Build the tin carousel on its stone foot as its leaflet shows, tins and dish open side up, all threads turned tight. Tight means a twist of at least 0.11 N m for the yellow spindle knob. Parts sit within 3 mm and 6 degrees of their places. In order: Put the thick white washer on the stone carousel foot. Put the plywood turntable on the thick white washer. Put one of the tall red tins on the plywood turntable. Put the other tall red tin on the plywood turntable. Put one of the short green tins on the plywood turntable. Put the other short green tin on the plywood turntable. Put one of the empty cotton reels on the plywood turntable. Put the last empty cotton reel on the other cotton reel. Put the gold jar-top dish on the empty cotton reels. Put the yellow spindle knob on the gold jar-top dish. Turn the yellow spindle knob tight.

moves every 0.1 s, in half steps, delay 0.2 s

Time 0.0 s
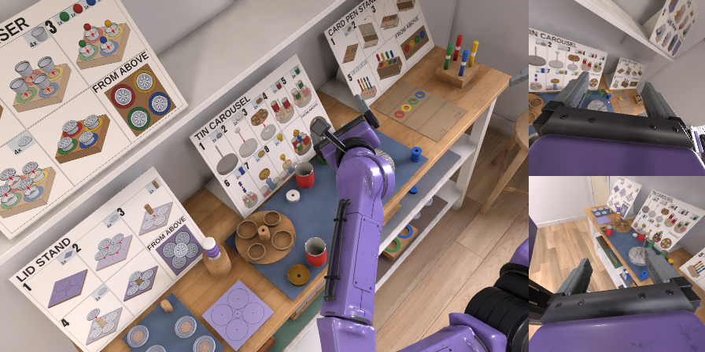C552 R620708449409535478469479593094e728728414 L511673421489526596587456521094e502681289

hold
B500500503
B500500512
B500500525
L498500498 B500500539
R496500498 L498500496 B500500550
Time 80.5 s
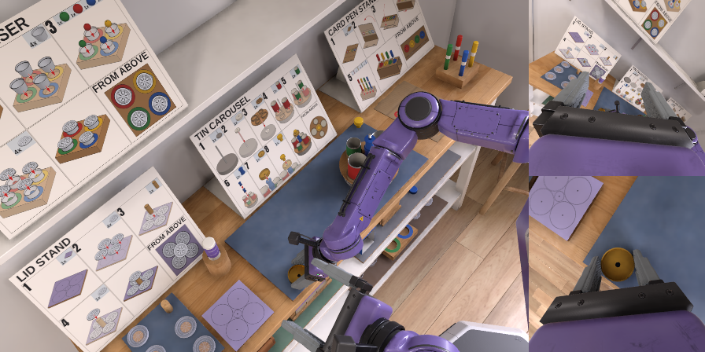C552 R478787391443582504507500600057e561706444 L487673328430526566553456573094e565681221

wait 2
R505476508
R512452519500502500500
R529434543500506500500
R548432565500510500500
R560436584502512500500
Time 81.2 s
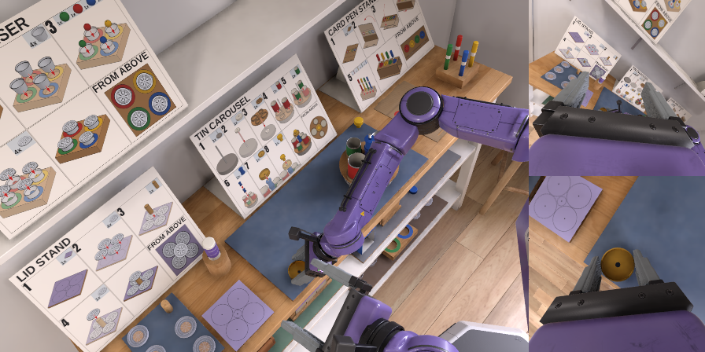C552 R479782392443582504508500600057e562704445 L486673328430526566553456573094e565681221

R567440593502514500500
R569444597500516498500
R571444597500516498500e595474574
R569442597500514498500
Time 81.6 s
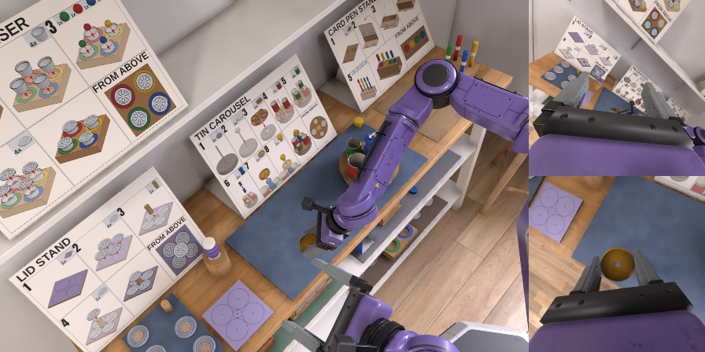C552 R489771406443581508515500599057e571696457 L487673328430526567553456573094e565681221

R569442597502514498500
R569444597502514500500
R571444595500514500500
R571444595500514498500
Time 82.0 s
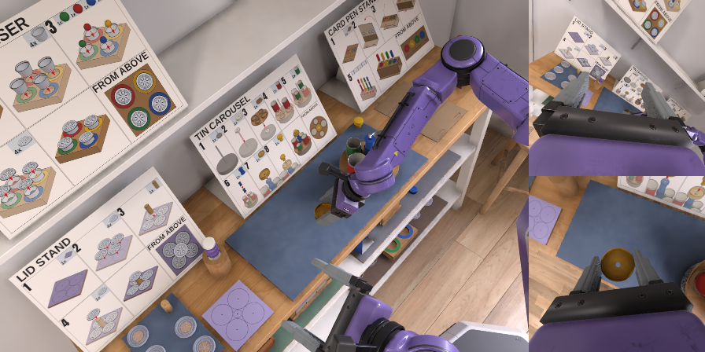C552 R501761423444582513523500597057e588691469 L487673328430526567553456573094e565681221

R569444597500516498500
R569444597502516498500
R569444597502516498500
R571444597502514500500
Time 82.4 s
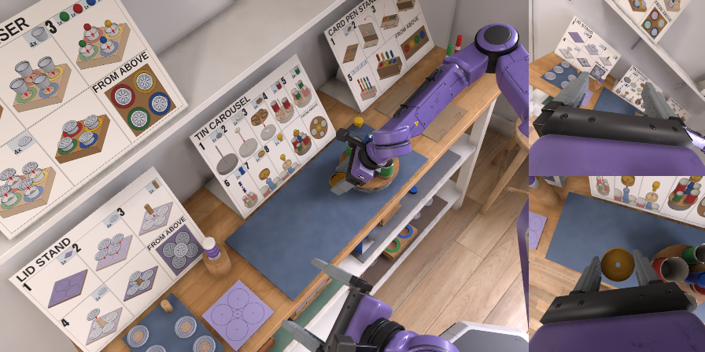C552 R513751440445582518531501595057e609691476 L487673328430526567553456573094e565681221

R571446597500514500500
R569450593500514500500
R564458589500514498500
R557480580500512498500
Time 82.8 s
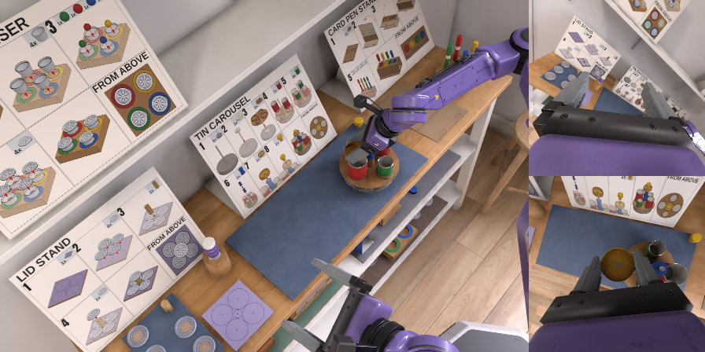C552 R525741456446581522539500592057e629697478 L487673328430526567553456573094e565681221

R548502567502510498500
R531524545
R517534524
R507528507500502500500
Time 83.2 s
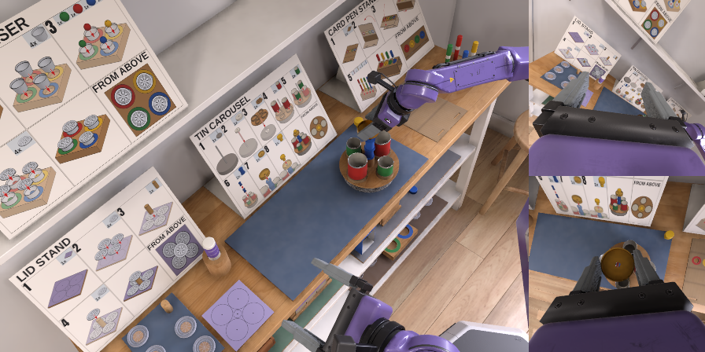C552 R534738469448582526545500589057e643705475 L487673328430526566553456573094e565681221

hold
R500504500
hold
hold
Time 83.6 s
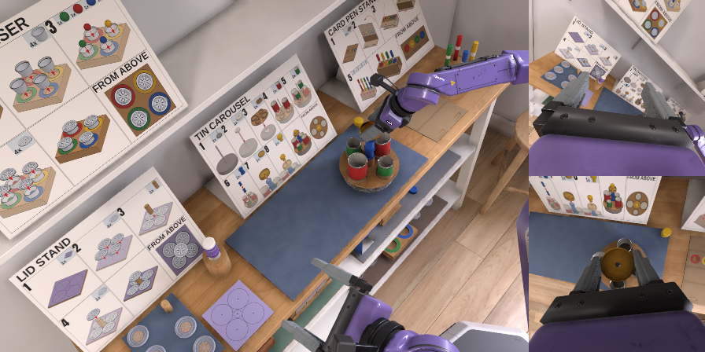C552 R536742471449582526546500589057e646707474 L487673328430526566553456573094e565681221

R500500500
R500502500
R498506498
R500510498
R500512498
R500512500
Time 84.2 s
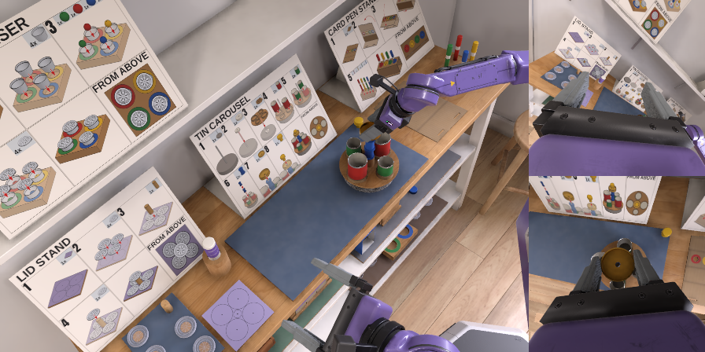C552 R536743471449582526546500589057e645707474 L487673328430526566553456573094e565681221

R500512500
R500512500
R500512500
R500512500
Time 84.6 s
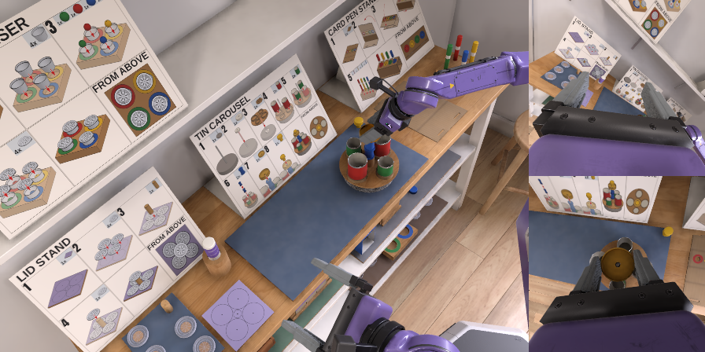C552 R535745471449582526546500589057e646708474 L487673328430526566553456573094e565681221

R500512500
R500512500
R502512500
hold
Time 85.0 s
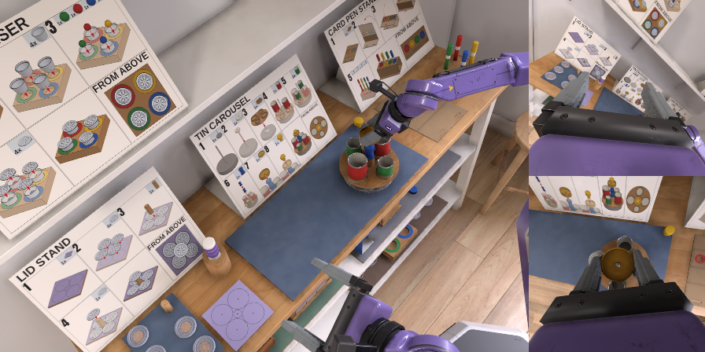C552 R535747471449582526546500589057e646708474 L487673328430526566553456573094e565681221

R500500500
hold
hold
hold
